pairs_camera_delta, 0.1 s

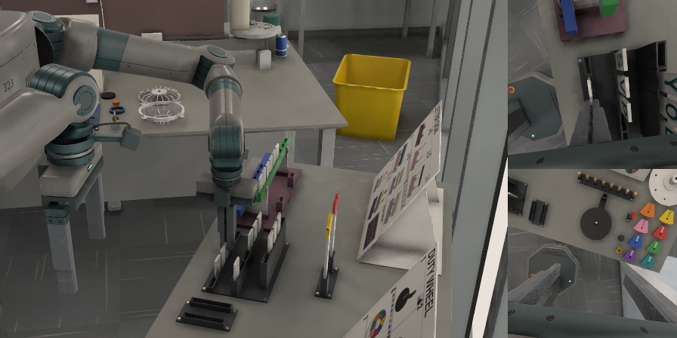R -255 130 1015, -2 89 46, -9 46 -88, 128. L -62 171 1573, -1 89 46, 97 13 -21, 4. Base. Camera 921, 2 -89 -46

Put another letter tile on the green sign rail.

R: position x=+0 y=+0 z=+0 rotation rx=-0.1 ry=+0.0 rz=+0.0 | L: position x=+0 y=-4 z=-2 grip=-4 | base forward=+0 left=+0 turn_left=+0.0
